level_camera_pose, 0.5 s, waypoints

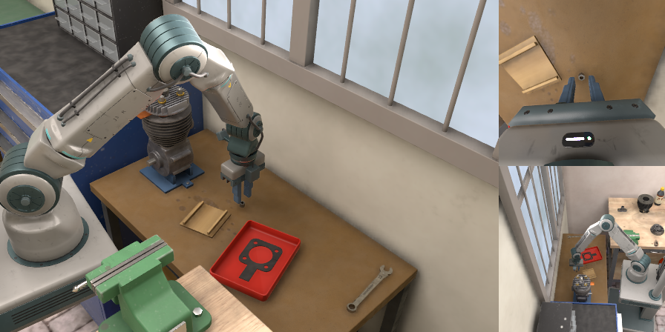R -2 905 1037, -1 100 1, 72 0 69, 26. Base. Camera 943, 1 61 79, 100 -2 0
R499726509499600501572500569026 B500500500

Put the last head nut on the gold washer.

R500732509500600501574500567026
